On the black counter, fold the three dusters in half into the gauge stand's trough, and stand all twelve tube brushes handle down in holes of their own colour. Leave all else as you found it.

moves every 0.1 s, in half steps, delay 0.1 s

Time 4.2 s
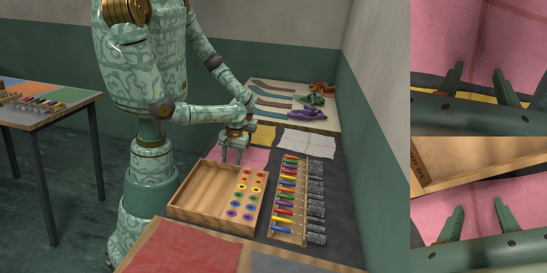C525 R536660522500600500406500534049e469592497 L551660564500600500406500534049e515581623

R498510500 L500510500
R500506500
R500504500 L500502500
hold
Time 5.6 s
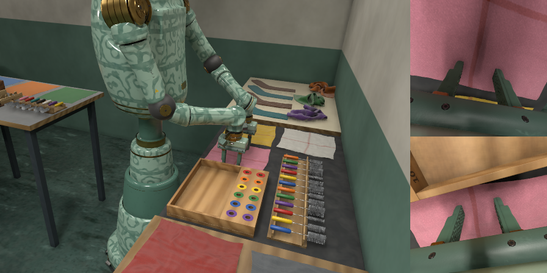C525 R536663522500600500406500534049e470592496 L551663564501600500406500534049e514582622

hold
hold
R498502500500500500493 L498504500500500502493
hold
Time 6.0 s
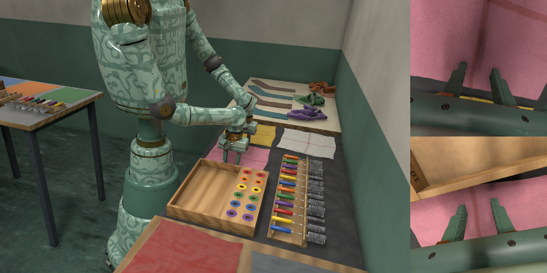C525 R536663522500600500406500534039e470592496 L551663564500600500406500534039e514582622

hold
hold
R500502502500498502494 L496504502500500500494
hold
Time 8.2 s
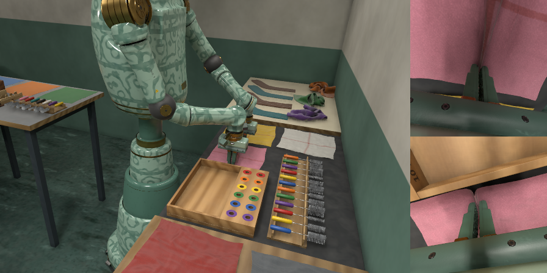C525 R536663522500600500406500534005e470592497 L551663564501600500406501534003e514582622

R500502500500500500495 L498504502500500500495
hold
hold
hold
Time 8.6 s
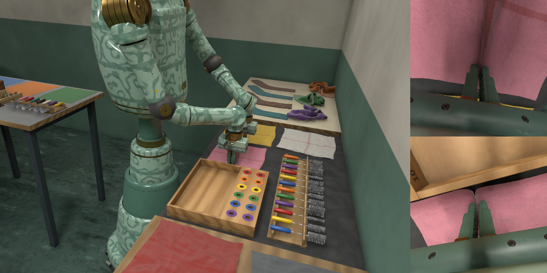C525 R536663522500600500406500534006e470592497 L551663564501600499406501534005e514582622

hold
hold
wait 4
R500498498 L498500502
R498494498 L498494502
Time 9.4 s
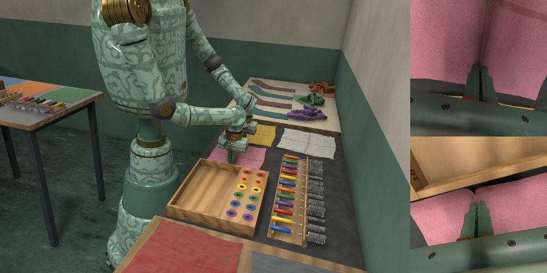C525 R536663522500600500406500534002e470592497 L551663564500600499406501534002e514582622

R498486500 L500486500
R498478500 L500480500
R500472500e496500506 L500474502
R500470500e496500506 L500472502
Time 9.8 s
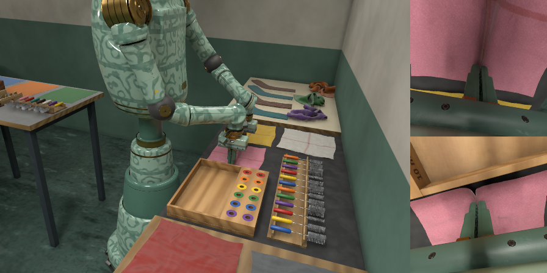C525 R536660522501600500406500534002e469592496 L551660564500600499406500534002e515581623

R500468500e498500500 L500470500
R500466498e498502500 L500468500
R500462498e500502500 L500464500
R500460500 L500460500
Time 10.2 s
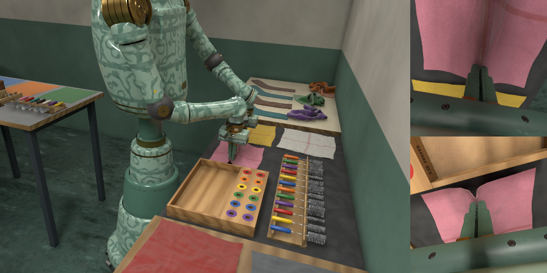C525 R536654522500600500406500534002e468593496 L551654564500600499406501534002e516580625

R500456500 L500456500
R500454500 L500454500
R500452500 L500450500
R500448500 L500448500
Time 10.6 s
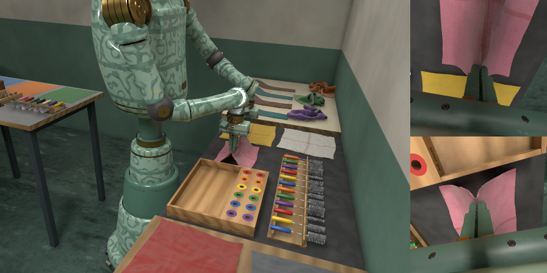C525 R536644522501600500406501534002e469593494 L551644564500600500406501534002e518577628

R498444500 L500446500
R500442498 L500442500
R500440498 L500438500
R500440498 L500438500
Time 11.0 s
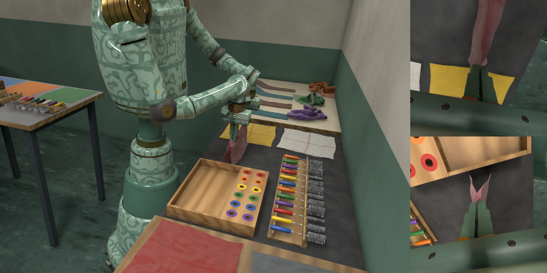C525 R536632522501600500406501534002e472591490 L551633564500600499406501534002e521574631

R500450500 L500450500
R500464500 L500464500
R498482500 L500480500
hold
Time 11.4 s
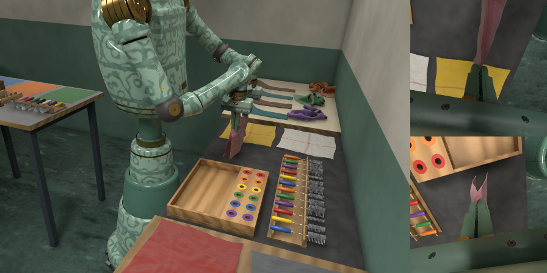C525 R536622522501600500406500534002e478589485 L551622564500600500406501534002e525569632

hold
hold
hold
hold
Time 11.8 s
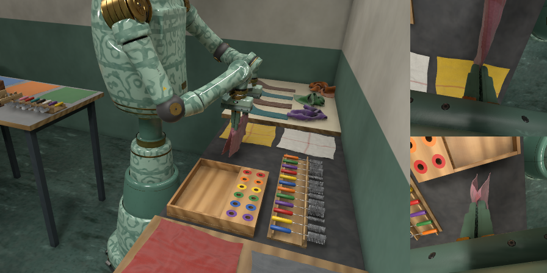C525 R536621522500600500406500534002e478589484 L551621564500600500406500534002e525569632

hold
hold
hold
hold
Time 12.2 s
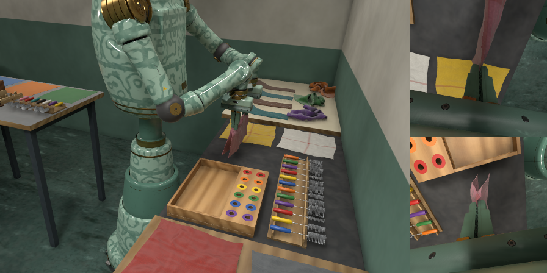C525 R536621522500600500406500534002e478589484 L551621564500600500406500534002e525569632

hold
hold
hold
hold
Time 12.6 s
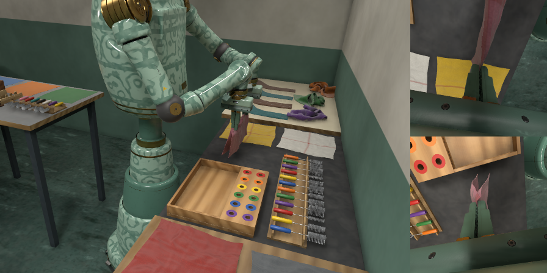C525 R536621522500600500406500534002e478589484 L551621564500600500406500534002e525569632

hold
hold
hold
hold
hold
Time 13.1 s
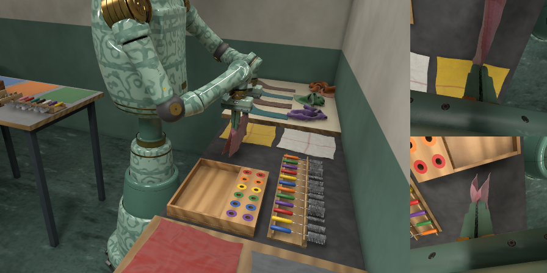C525 R536621522500600500406500534002e478589484 L551621564500600500406500534002e525569632

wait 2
B500499500
B499494500
B497486500
B495477500
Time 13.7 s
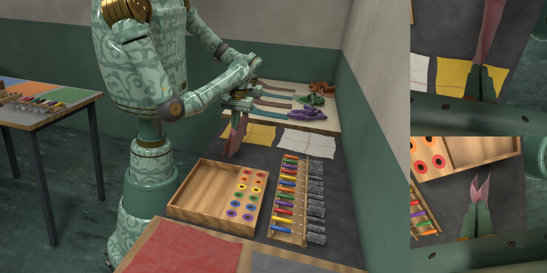C525 R536621522500600500406500534002e478589483 L551621564500600500406500534002e525569632

R498498494500500500500 L496498494502500500500 B494469500
L498498496 B492462500
B491457500
B491453500
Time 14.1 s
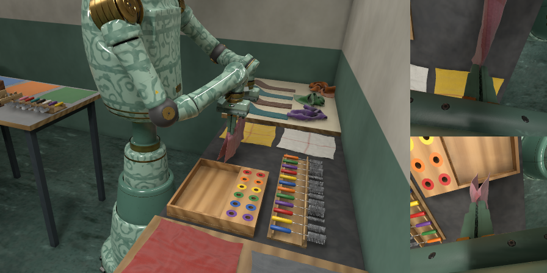C525 R530621509500600500406500534002e473588472 L546621552500600500406500534002e519569620

B490451500
B490450500
B490451500
B491453500
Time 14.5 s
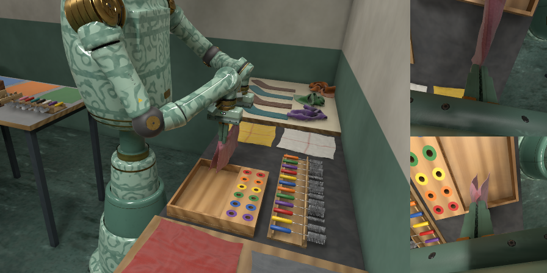C525 R522621490500600500406500534002e464588452 L537621532500600500406500534002e511569600

B491457500
B492462500
B494468500
B495475500
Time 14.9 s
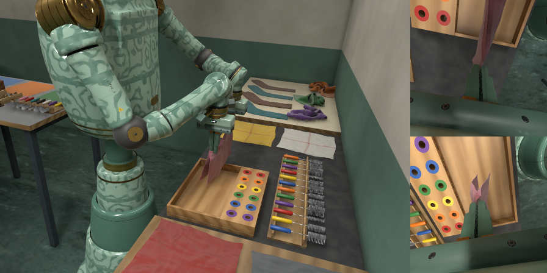C525 R514621472500600500406500534002e456588435 L529621515500600500406500534002e503569583

B497484500
B498493500
hold
hold
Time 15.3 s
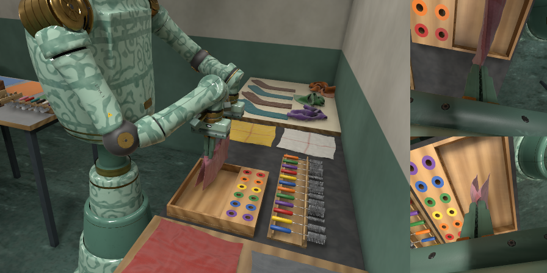C525 R511621465500600500406500534002e453588428 L526621507500600500406500534002e500569576

hold
hold
hold
hold
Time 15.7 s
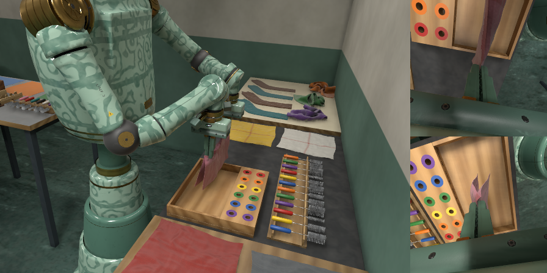C525 R511621466500600500406500534002e453588428 L526621508500600500406500534002e500569576

hold
hold
R507498484 L505498484
R514496467500498500500 L512496467500498500500
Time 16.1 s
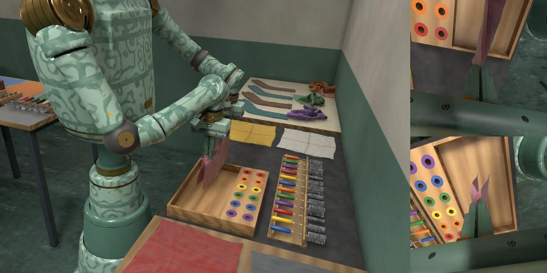C525 R511621466500600500406500534002e453588428 L526621508500600500406500534002e500569576

R525494449500496500500 L519494451500496500500
R533494438500496500500 L527494442500496500500
R535494440 L531494444
R537496450500498500500 L533496452500498498500
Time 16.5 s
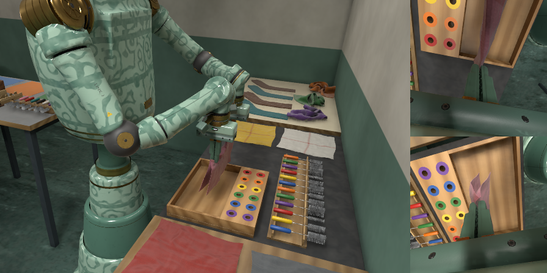C525 R516620456500600500405500532002e455587423 L530620499499600500405499532002e504569566

R542498464 L538498464
R547500473e530482502 L545498476
R553500479 L553502481
R555502481 L557504481
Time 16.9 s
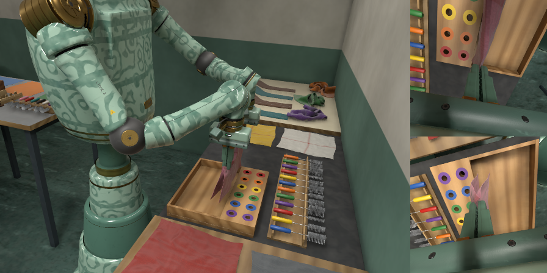C525 R525620448499600500405499531002e460584422 L539620491500600500405500531002e507567556

R547504485 L547506485
R536506490e518492531 L536506490
R516510497 L516510497
R496516502498500496500 L498514502
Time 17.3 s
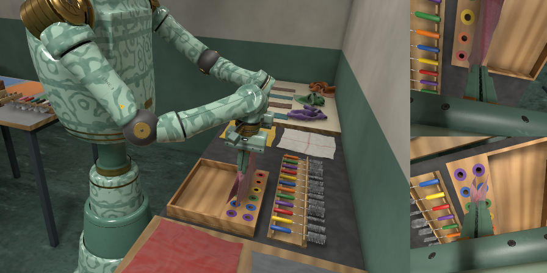C525 R535621444499600501405499531002e467580427 L549621487500600500405500531002e509564548

R482522505498500494500 L482522505498498496500
R474526507498500494500 L474526507498500494500
R472524509498500496500 L473524511498500494500
R472520509498500494500 L473522511498500494500
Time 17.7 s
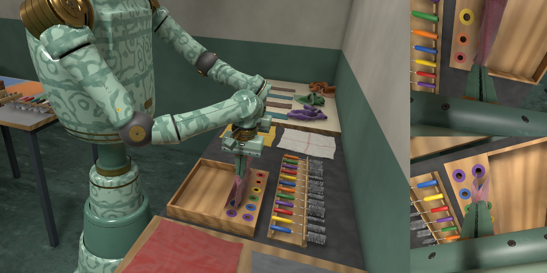C525 R533626445503600499405503531002e462584430 L547625488502600499405503531002e507567550

R470520510498500494500 L472520509498500494500
R468518510498500494500 L468518510498500492500
R468516510498500492500 L466516510498500492500
R467516512498500492500 L466514510498500492500
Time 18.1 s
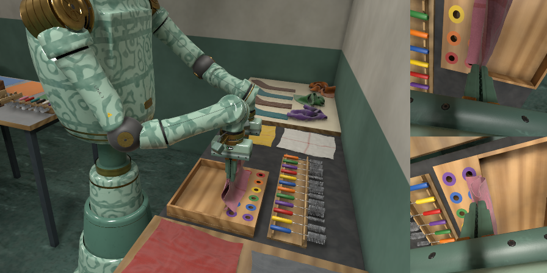C525 R527630447507600498405507531002e454589432 L540630490507600497405508531002e503571556

R467516512498498492500e452518505 L469516512498500492500
R469516512495500490500e452516505 L469516512497500490500
R470518510495500490500 L468518510497500490500
R470520510498500492500 L470520510498500492500
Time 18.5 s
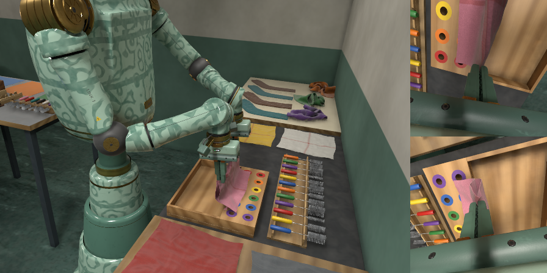C525 R520633449514599496406514530002e444593434 L534633492514599495406515530002e499575562

R470522510498500492500 L472522509498500492500
R472524509497500490500 L472522509498500492500
R474524509497500490500 L472524509497500490500
R474524509497500490500 L474524509497500490500
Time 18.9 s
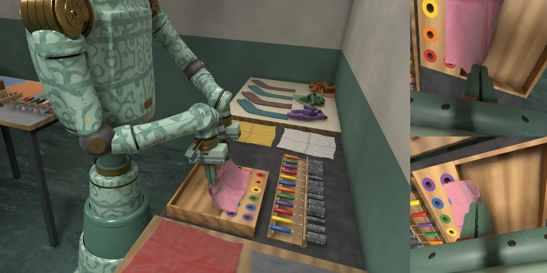C525 R515638451519598494407520530002e434595437 L528638494519598494407520530002e494578567

R474524507495500490500 L474524507497500490500
R474526507495500490500 L474526507496500492500
R476526507498500492500 L476524507495500490500
R476524509498500492500e462502504 L476524509497500490500
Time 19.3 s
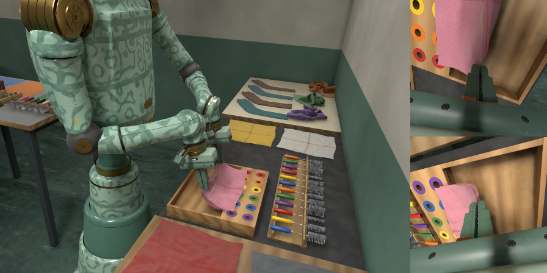C525 R508644453527596491409528529002e424596440 L522644496526596491408528529002e489581570

R476524507497500490500e464500502 L476524509498500492500
R478522507497500490500 L478522507498500492500
R480522507498500492500 L478522507498500492500
R480522507498500492500 L480522507498500492500
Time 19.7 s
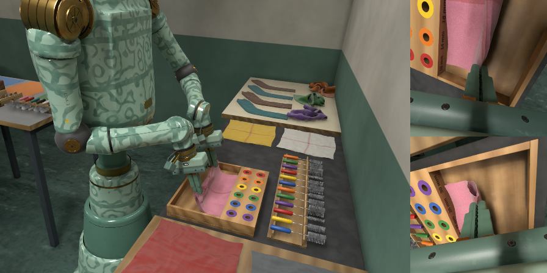C525 R504649455533594490411534529002e416596441 L517649497532594490410534529002e485583573

R484518505498500494500 L486518505498500494500
R490512503498500496500 L490512503498500496500
R494506500
L498502500500500498500
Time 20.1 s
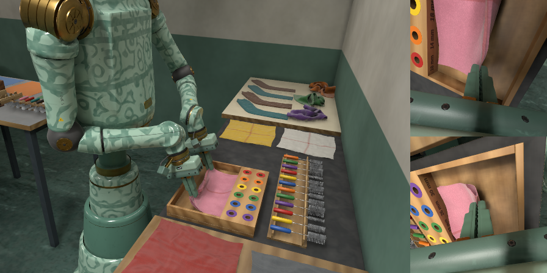C525 R501653456537592488412539528002e411596442 L514653498537592488412539528002e481584574

hold
hold
R494504502500500498500 L494502502
R488508505500500496500 L488508505500500498500
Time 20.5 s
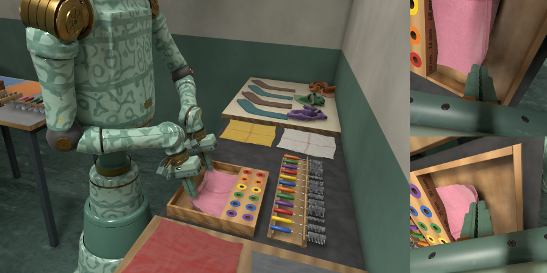C525 R500653456537592488412539528002e411596442 L514653498537592488412539528002e481584574

R484510505 L486510505500500496500
R486510505498500496500 L484510505500500496500
R486510505 L484510505498500496500
R486510505500500496500 L486510505
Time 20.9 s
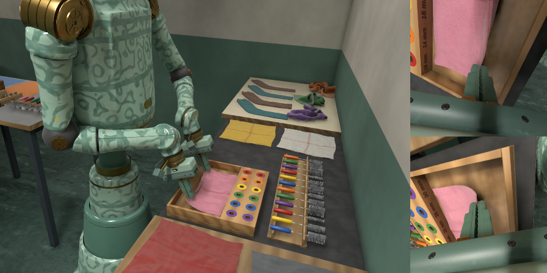C525 R498655457539591488413541528002e408595442 L511655499539591488413541528002e479585575

hold
hold
hold
R502498498498500500512 L502498500500502500512
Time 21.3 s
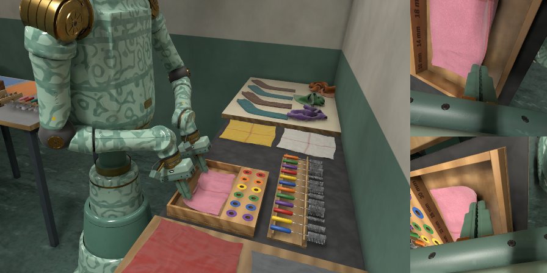C525 R496657457541591487414542528002e405595443 L510656500540591487414542527002e478585576

R504498498 L504496500
R504498500500500500500 L504498500
hold
hold
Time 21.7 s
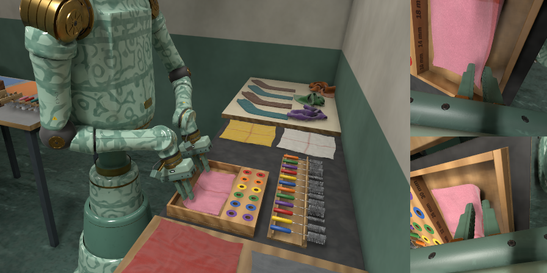C525 R496656457540591487414543528014e406595443 L510656500540591487414542528014e478585576

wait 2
R494496500 L494496500
R490490503 L490490503
R486482505 L486482505
R486476505 L486476505
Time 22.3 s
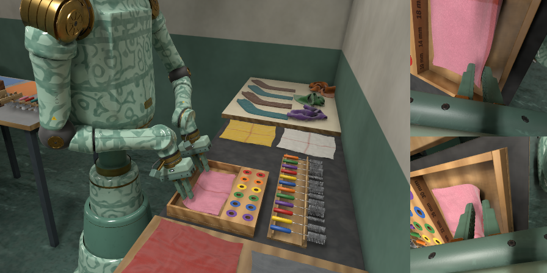C525 R496656457541590487414543528014e405595443 L510656500540591487414542528014e478585577

R490470503 L490470503
R494466502500500502507e498500494 L496466500502498500507
R500460500502500508500 L500460500502498506500
R506454498505500514506 L506454498505500514506
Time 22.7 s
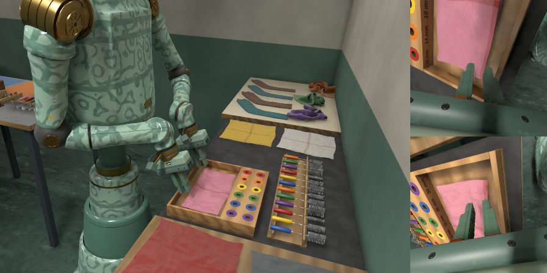C525 R493650458540591487414542528014e403594443 L507650501540591487414542528016e477585579

R512448495507500524500 L512448497507500524500
R516444495510500530503 L514444495510500530503
R514450497509500528500 L514450493509500528500
R512464497507500520500 L510464493507500520500
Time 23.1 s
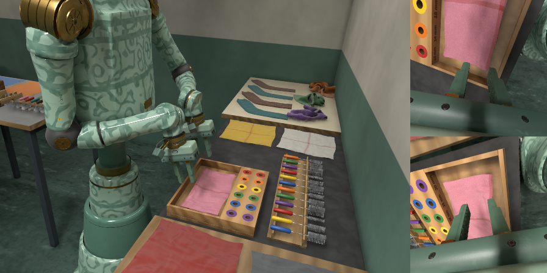C525 R495638457526596492408527529030e412596443 L509638501526596491408527529030e482583577

R506480498503500512500 L506480498505500510500
hold
hold
hold
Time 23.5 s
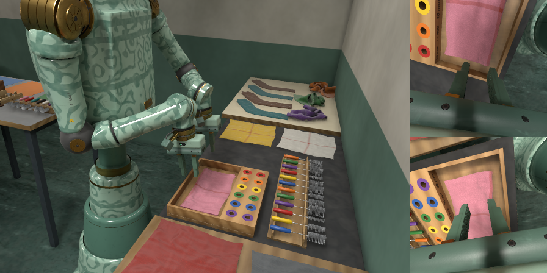C525 R497633457516598495406517530030e420596441 L511633500517598495406518530030e486582574

Re501502490
Re505502478
Re507502474
hold
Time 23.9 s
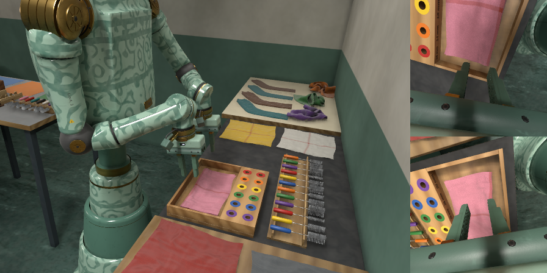C525 R497634457516598494406517530030e421596439 L511633500517598495406518530030e486582574

hold
hold
B500501500
B500504500
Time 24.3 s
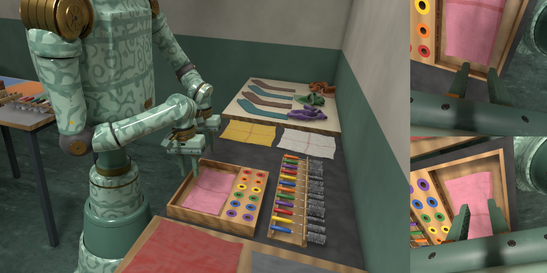C525 R497634457516598495406517530030e421597437 L511633500517598495406518530030e486582574

B500509500
B500514500
L500500502 B500519500
B500524500
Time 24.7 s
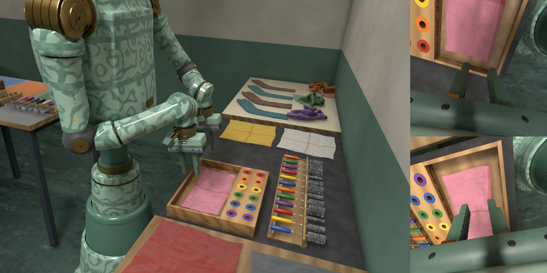C525 R498634461516598495406517530030e422597441 L512633504517598495406518530030e486582577

B500528500
B500532500
B500536500
B500539500
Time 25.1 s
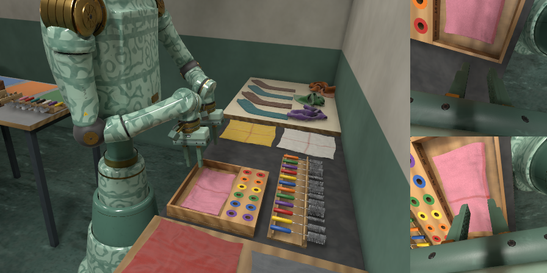C525 R500634473516599495406517530030e425597452 L514633516517598495406518530030e489582588

B500542500
B500546500
B500549500
B499551500
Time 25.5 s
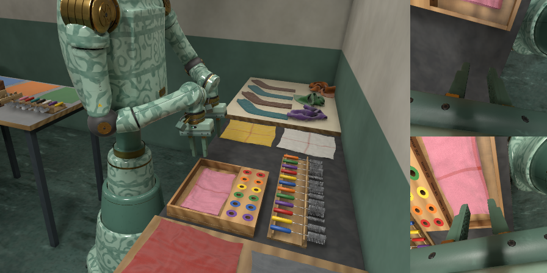C525 R504634491516599495406517530030e428597470 L518633534517598495406518530030e493582606

B499552500
B500554500
B500555500
B500556500
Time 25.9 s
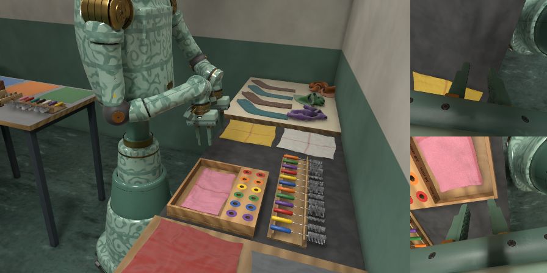C525 R509633514516598495406517530030e433597491 L523633557517598495406518530030e497582628

B500556500
B500555500
B500554501
B500554501
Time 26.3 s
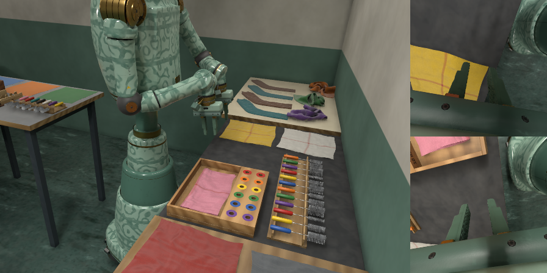C525 R514634537516599494406517530030e438597515 L528634580517598495406518530030e503582651

B500553500
B500550500
B500548500
B500545500
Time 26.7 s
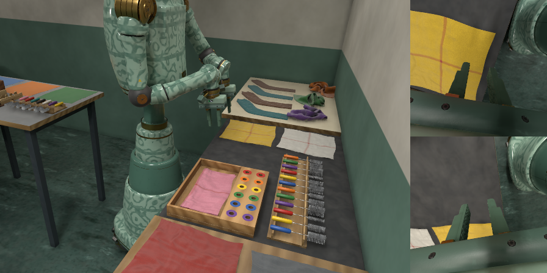C525 R519634559516599494406517530030e443597537 L533634602517598495406518530030e507582673

B500542500
B500539500
B500535500
B500531500
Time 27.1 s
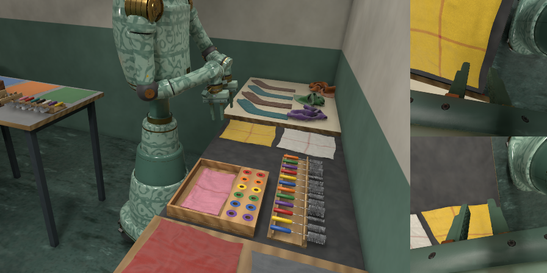C525 R523634576516599494406517530030e447597555 L537634619517598495406518530030e511582691

B499527500
B499523500
B500518500
B500513500
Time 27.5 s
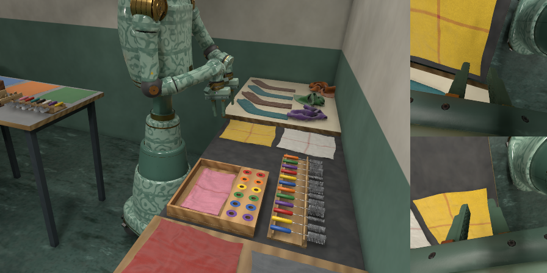C525 R525633587516598494406517530030e450597566 L539633630517598495406518530030e514582703

B500509500
hold
hold
hold
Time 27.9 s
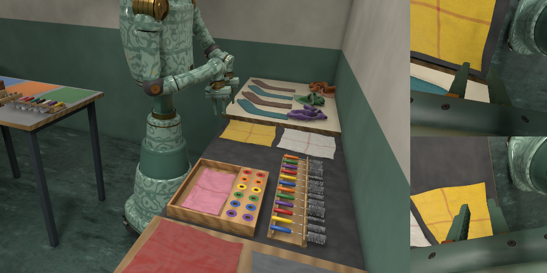C525 R526634590516599494406517530030e450597570 L540634633517598495406518530030e514582707

hold
hold
hold
R518506499502500504504 L518506499500500504504
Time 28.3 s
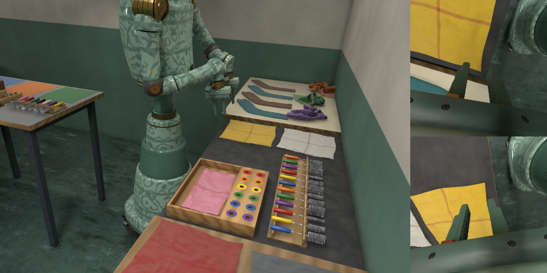C525 R526634590516599495406517530030e450597570 L540634633517598495406518530030e514582707

R538514498502500508511 L538514498503500510511
R562522499505498514500 L560522499505498514500
R574528496505498516508 L570530500505498516508
R572530496505498514500e588480503 L570534496505498516500
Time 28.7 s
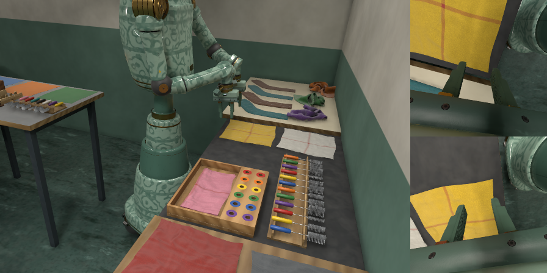C525 R533637590510599496405511530041e459596572 L547636633511599497405511530041e518581704

R566532496505500512506e580478500 L564534497503498514506
R556534493502500508500e564478507 L554534495502500508500
R548534493502500504500e552480505 L548534495502500504500
R542536492e542480504 L540536494
